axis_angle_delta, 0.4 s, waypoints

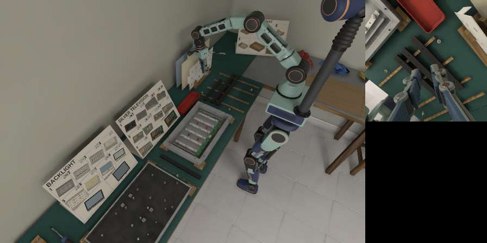R 587 20 211, -23 -4 -97, 86 -47 -19, 20. Base. Camera 8 1225 1226, 35 -55 -76, -84 -54 0

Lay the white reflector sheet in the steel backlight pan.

position: 8.2 -12.1 4.2; rotation: 0.15 -0.33 0.93 25.1
base: 0.0 0.0 0.0
